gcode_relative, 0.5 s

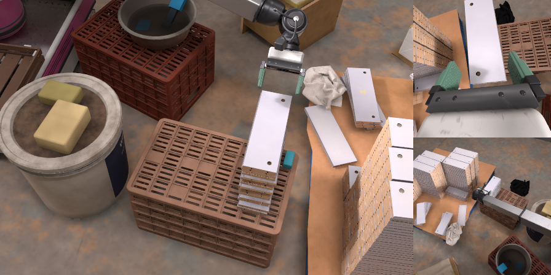R 346 1124 524, 83 -7 -56, -9 -100 0, 94. Camera 1223 1069 1455, -58 -10 -81, -17 99 0

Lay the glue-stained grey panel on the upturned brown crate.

G91 G1 X4.1 Y-2.7 Z-15.0
